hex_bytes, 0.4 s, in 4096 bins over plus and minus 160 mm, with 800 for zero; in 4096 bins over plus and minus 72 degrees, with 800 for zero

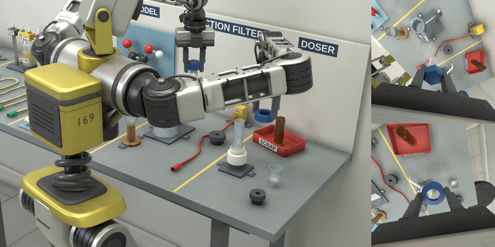R 246 694 1536, 0 100 1, 72 0 -70, 55. L 40 611 1664, 1 100 0, 99 -1 15, 36. Base. Camera 884, 1 43 90, 100 -3 0

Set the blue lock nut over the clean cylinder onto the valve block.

5B55DA7588007F848E9C1800800800800800800FFF800800800
